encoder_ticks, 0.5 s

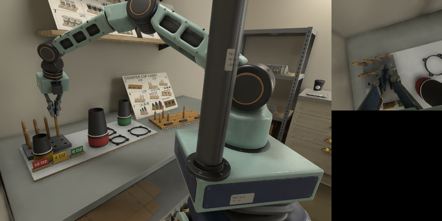R joints -48 56 27 64 -44 48 49, 423 629 170, 33 24 -91, 60 -80 1, 5. Torso joints 393. Camera -369 276 445, 93 -16 -33, -16 -99 4
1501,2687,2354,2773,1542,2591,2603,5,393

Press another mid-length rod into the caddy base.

1677,2561,2386,3012,1542,2478,2558,0,393
